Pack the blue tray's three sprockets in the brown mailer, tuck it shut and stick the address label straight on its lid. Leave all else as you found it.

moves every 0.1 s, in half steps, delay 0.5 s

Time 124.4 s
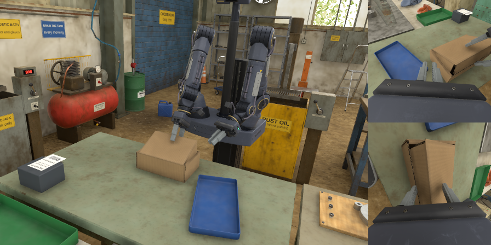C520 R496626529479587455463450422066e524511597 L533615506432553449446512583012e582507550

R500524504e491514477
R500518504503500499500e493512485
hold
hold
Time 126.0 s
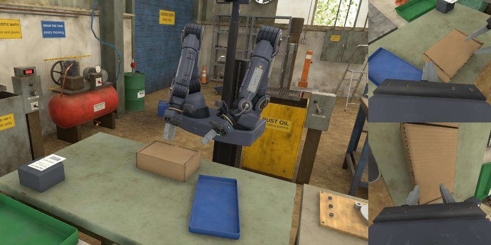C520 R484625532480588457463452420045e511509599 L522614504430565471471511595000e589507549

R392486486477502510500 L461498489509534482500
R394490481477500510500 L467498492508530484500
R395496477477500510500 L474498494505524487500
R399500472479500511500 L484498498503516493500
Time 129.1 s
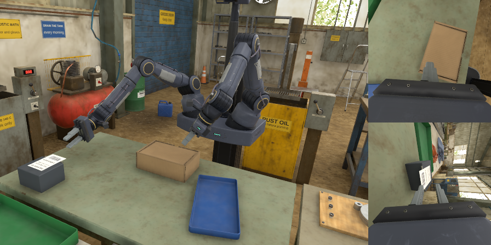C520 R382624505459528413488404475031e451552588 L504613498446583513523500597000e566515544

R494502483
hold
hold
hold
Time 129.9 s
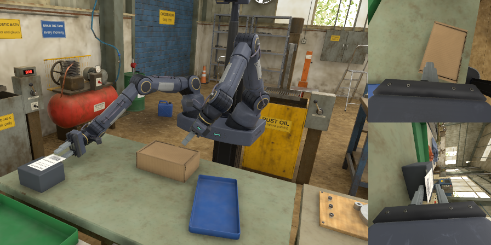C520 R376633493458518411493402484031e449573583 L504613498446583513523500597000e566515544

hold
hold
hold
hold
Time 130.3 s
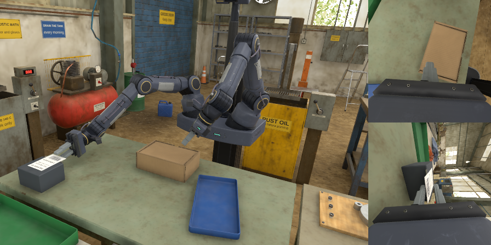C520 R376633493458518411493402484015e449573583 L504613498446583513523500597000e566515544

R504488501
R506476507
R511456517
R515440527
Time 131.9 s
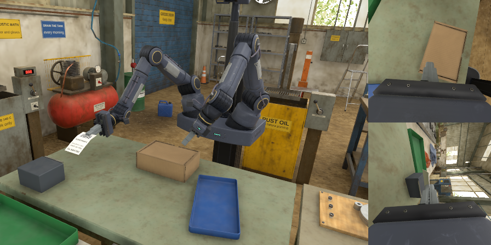C520 R406614510458520411491402483000e461537589 L504613498446583513523500597000e566515544

R611502519
R611504517
R611506512503500499500
R614508509
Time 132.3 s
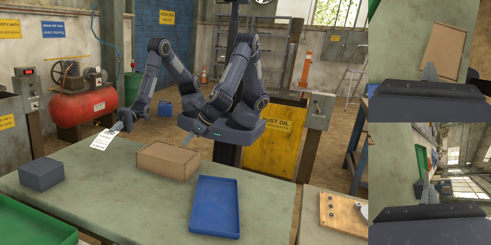C520 R429612517458522412490402481000e470527591 L504613498446583513523500597000e566515544

R612510509
R609510507502500501500
R611510506503500499500
R603508505
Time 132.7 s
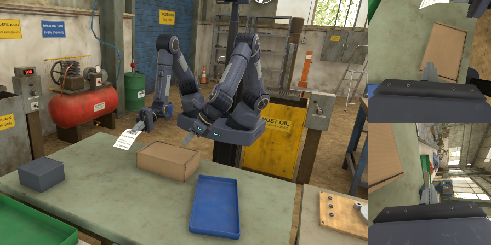C520 R452613521458523412490403479000e480523589 L504613498446583513523500597000e566515544

R581508505e548510482
R556506504e530508488
R528502504
R510498502500498500500
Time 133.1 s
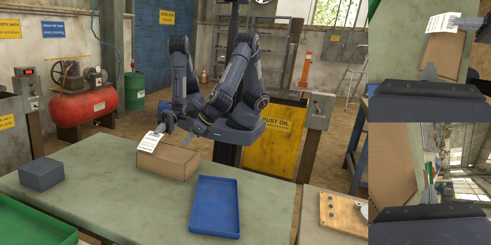C520 R476615522458525413490403477000e494523583 L504613498446583513523500597000e566515544

hold
hold
hold
hold
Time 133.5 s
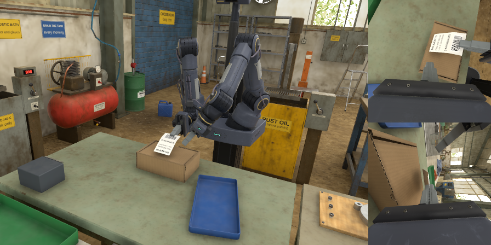C520 R492617523458526413489403477000e505524579 L504613498446583513523500597000e566516544

R499498504
R497498503
hold
hold
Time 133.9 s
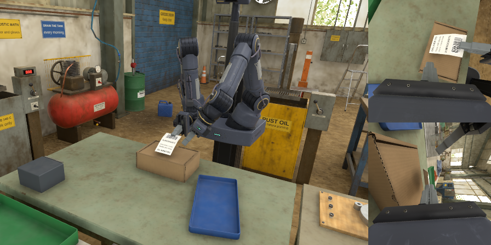C520 R493617523459526413489403477000e506524579 L504613498446583513523500597000e566516544

R501500503
hold
R501504503 L494502504
R500512504 L484506509
R502522507 L469512518
R502534511 L455518528
R502536511 L449524532
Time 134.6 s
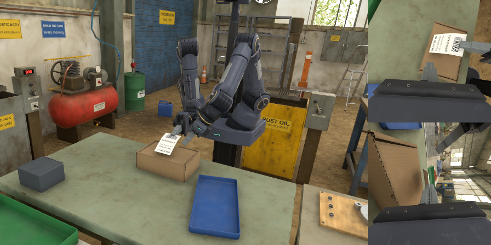C520 R492617523459526412489403477000e505524579 L504613498446583513523500597000e566516544

R503534510 L444526534
R503524508 L447526533
R504514506 L452528531
R503508503 L464530522
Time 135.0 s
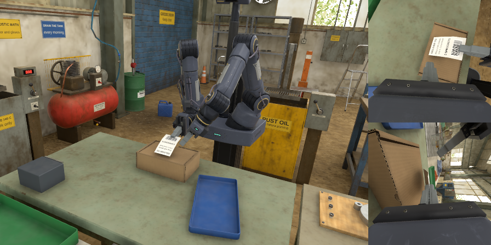C520 R492620524459526413489403477000e506527576 L501615500446583513523500597000e564517545

L475534516
L486534510
L494530504
L499520504
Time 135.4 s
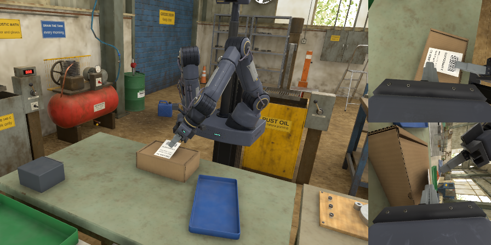C520 R493627526459526412489403477000e508534570 L489621506446583513523500597000e556520546

L501514503
L502508501
hold
hold
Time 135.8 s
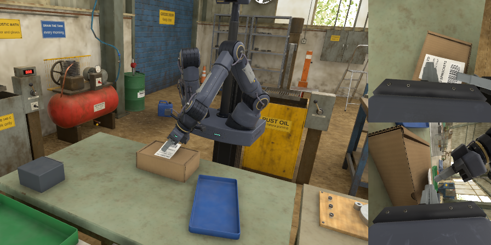C520 R493628526459526412489403477000e508536569 L483628509446583513523500597000e551524545

R501498503500500500512
hold
hold
hold
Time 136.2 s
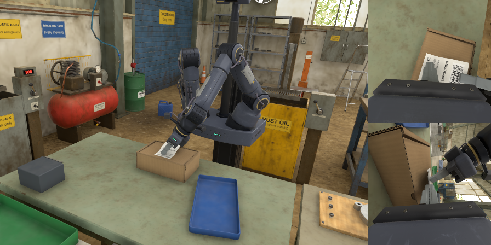C520 R493628526459526412489403477000e508536569 L483631510446583513523500597000e550526544

hold
hold
R503498510
R509498521
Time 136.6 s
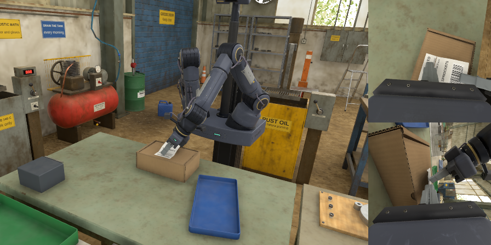C520 R493628526459526412489403477006e508535570 L483631510445583513523500597000e550526544

R507494537503500499500
R492490548505500498500
R467484558506500496500 L501498503
R439480564510500495500e440462535 L502492505
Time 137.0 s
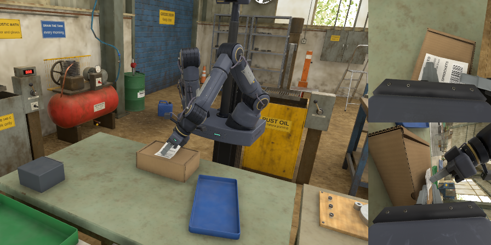C520 R493628526459526412489403477012e508535570 L483631510445583513523500597000e550526544

R430480561512502496500 L506484513
R437482553510502495500 L512474524
R463488535506500496500 L518478532
R485494518 L519494539
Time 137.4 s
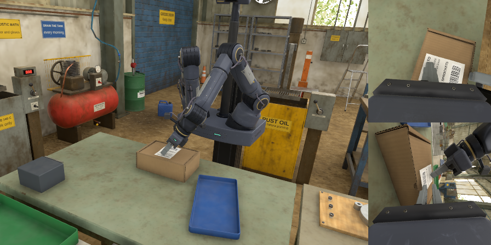C520 R492626534459529413488404474012e508534571 L483631510445583513523500597000e550526544

L515512534
L509522516
L504522506
L503516503
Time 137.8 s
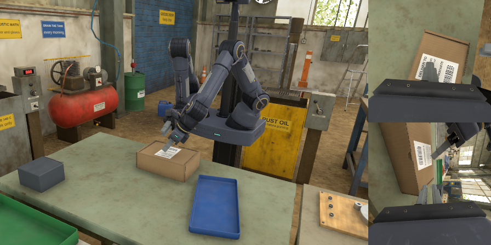C520 R479623546460537416484407467012e496526579 L484628513446583513523500597000e551523546

L503508503
hold
hold
L503498503
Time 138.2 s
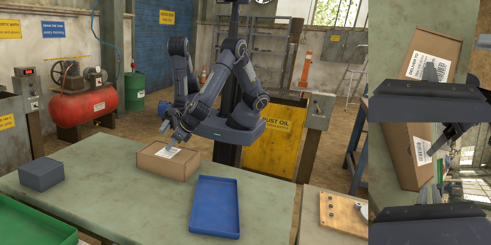C520 R478622547460537416484407467012e493524581 L487631518446583513523500597000e553521547

L505490508
L508478518e516482508
L513472527e523476513
L519486535e518480513
L517504539
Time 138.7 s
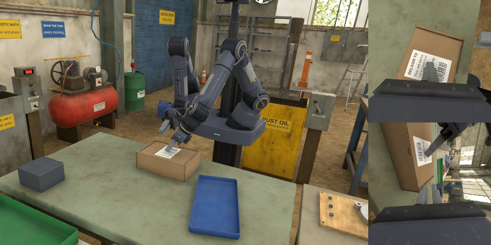C520 R478622547460537416484407467012e493524581 L487632518445583513523500597000e553522546

L512516526
L505522508
L502520505
L501512503
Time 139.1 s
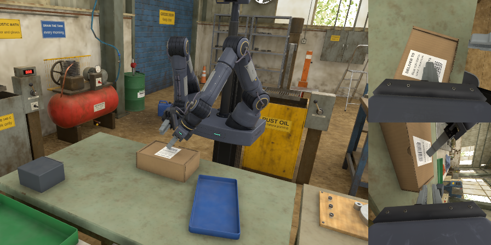C520 R478622547460537416484407467012e493524581 L488628522446583513523500597000e556518548

hold
hold
hold
R476490508508500497538 L503482503
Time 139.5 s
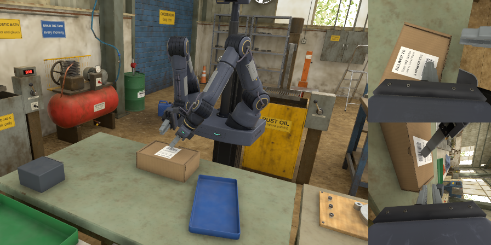C520 R478622547460537416484407467012e493524581 L491631527446583513523500597000e557518548

R449480515513500494500 L507458503500500500540
R426470525516500491500 L525432501500500500540
R413466531521500489500 L551424496500500500540
R408462533524500488500 L571428488500500500540
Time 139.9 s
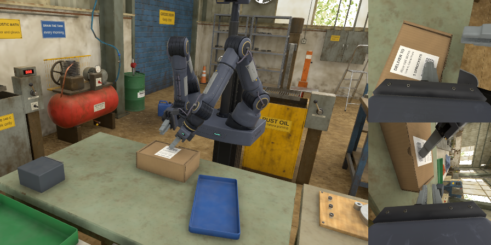C520 R478622547460537416484407467012e493524581 L491632527445583513523500597000e557518547

R406462533523500490500 L584432481500500500540
R418470529521500491500 L591434479
R439478524517500494500 L588438482
R469486514510500495500 L571452487
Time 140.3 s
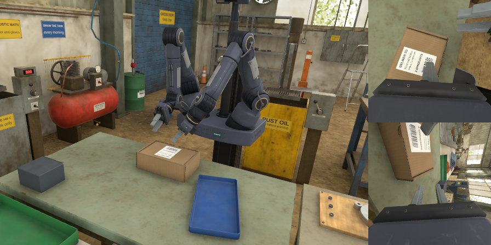C520 R465618550462547420479412458038e486514597 L495622527445583513523500597003e561513552

R490494505 L554464488
L530480494
hold
R502498501
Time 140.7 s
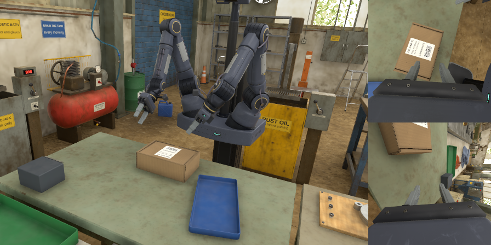C520 R446611556467562429473421445050e481504627 L512607523445583512523500597051e578505558

hold
hold
hold
hold
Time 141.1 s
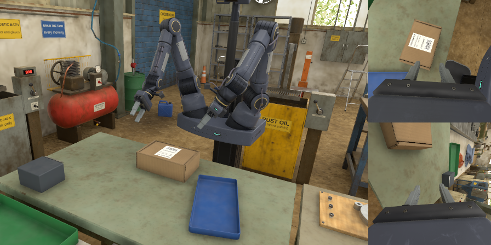C520 R444610557468564431472423442050e481504633 L522601521445583513523500597051e589502562

hold
hold
hold
hold
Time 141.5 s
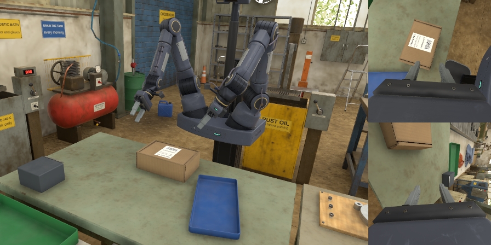C520 R444610557468564431472423442050e481504633 L522601521445583513523500597051e589502562

hold
hold
hold
hold
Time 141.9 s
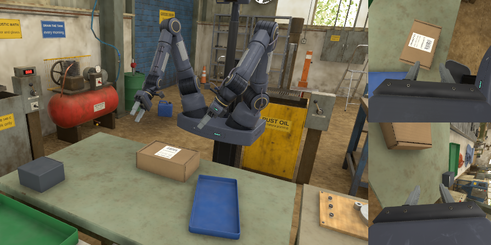C520 R444610557468564431472423442050e481504633 L522601521445583513523500597051e589502562

done
